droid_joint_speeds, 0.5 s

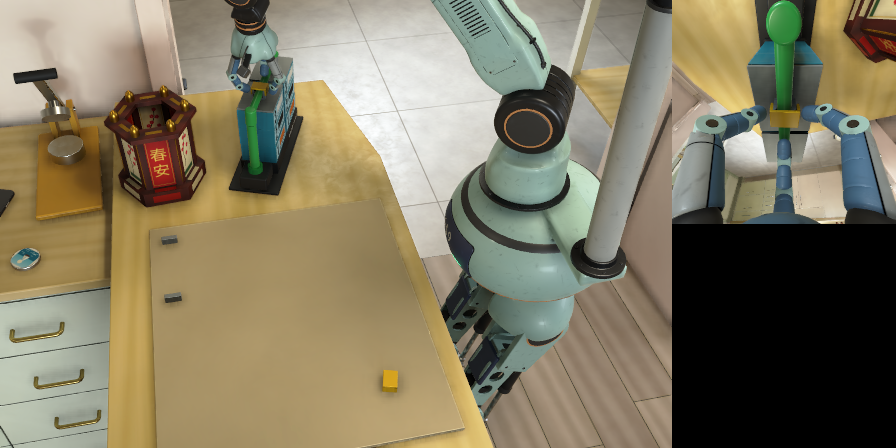R joints 33 29 91 -12 54 24, 431 -336 201, -8 -19 -98, 65 -75 10, 47, tips 0 -31 147, 27 16 147, -27 16 147. Torso joints 316. Base. Camera 524 940 1046, -14 -70 -70, -98 19 1

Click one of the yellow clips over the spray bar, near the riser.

[0.00, 0.03, 0.00, 0.00, -0.03, 0.01, 0.83, 0.000, 0.017, 0.001, -0.014, -0.008, 0.001, 0.006, -0.005, 0.002, 0.000, 0.000, 0.000, 0.000]
